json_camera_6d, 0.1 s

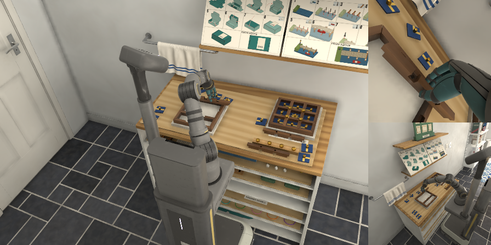R 157 -134 1950, 15 84 51, 42 -52 74, 13, tips 12 26 105, 18 52 106, 3 53 105. Base. Camera 1341, -11 -72 -68
{"arm": {"position": [0.157, -0.134, 1.950], "rotation": [-0.897, -0.107, 0.430, 0.418, -0.525, 0.742], "gripper": 0.013, "thumb": [0.012, 0.026, 0.105], "index": [0.018, 0.052, 0.106], "middle": [0.003, 0.053, 0.105]}, "base": [0.000, 0.000, 0.000]}

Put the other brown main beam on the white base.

{"arm": {"position": [0.108, -0.119, 1.945], "rotation": [-0.894, -0.110, 0.435, 0.431, -0.483, 0.762], "gripper": 0.000, "thumb": [0.014, 0.030, 0.104], "index": [0.018, 0.049, 0.105], "middle": [0.003, 0.052, 0.104]}, "base": [0.000, 0.000, 0.000]}
